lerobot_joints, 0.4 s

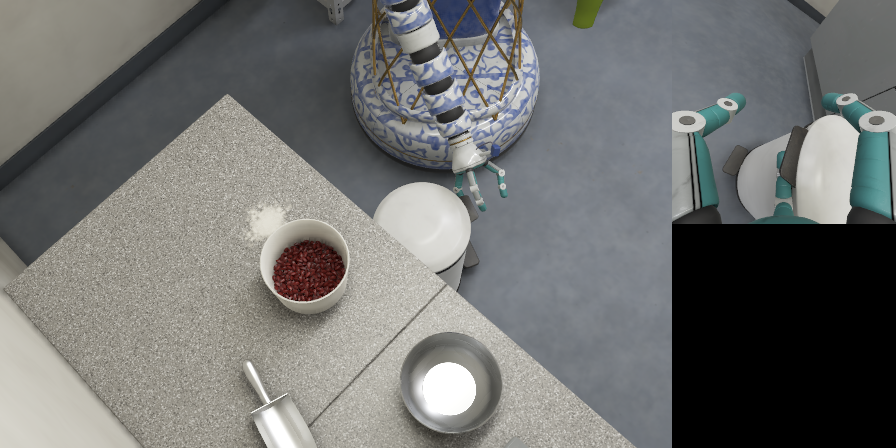R joints -29 0 -2 11 20 7 66, 557 55 397, 80 34 -49, 43 -90 8, 93, tips 0 -54 147, 46 27 147, -48 27 147. Torso joints 548. Camera 1417 -188 2299, -39 -6 -92, 1 100 -7
{"j1.pos": -29.0, "j2.pos": -0.3, "j3.pos": -1.6, "j4.pos": 10.8, "j5.pos": 19.8, "j6.pos": 6.6, "j7.pos": 66.2, "grip.pos": 65, "thumb_x.pos": 0.0, "thumb_y.pos": -54.4, "thumb_z.pos": 146.8, "index_x.pos": 46.5, "index_y.pos": 26.7, "index_z.pos": 146.7, "middle_x.pos": -48.4, "middle_y.pos": 26.8, "middle_z.pos": 146.6, "t1.pos": 548.4}

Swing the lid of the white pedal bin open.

{"j1.pos": -21.9, "j2.pos": -4.4, "j3.pos": -2.6, "j4.pos": 18.8, "j5.pos": 19.0, "j6.pos": 0.1, "j7.pos": 60.0, "grip.pos": 65, "thumb_x.pos": 0.0, "thumb_y.pos": -54.0, "thumb_z.pos": 147.0, "index_x.pos": 46.8, "index_y.pos": 26.7, "index_z.pos": 146.7, "middle_x.pos": -46.4, "middle_y.pos": 27.7, "middle_z.pos": 146.6, "t1.pos": 548.5}
